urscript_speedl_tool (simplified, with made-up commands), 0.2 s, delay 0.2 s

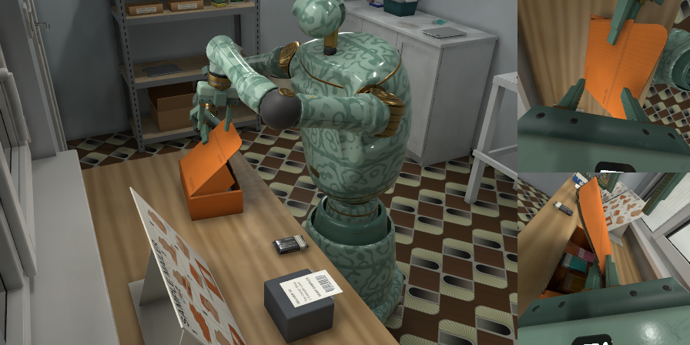R -162 680 1332, 9 26 -96, -61 -75 -25, 8. L -132 589 1255, -18 98 -5, 95 18 25, 65. Base. Camera 827, 0 51 86, 100 1 0

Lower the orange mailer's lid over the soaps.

right: speedl(in_tool([0.000, 0.000, 0.000, 0.00, 0.00, 0.00]), a=5)
right: rq_move(254)
left: speedl(in_tool([0.004, 0.074, 0.076, -0.01, 0.01, 0.00]), a=5)
left: rq_move(104)
set_base([0.000, 0.000, 0.00])
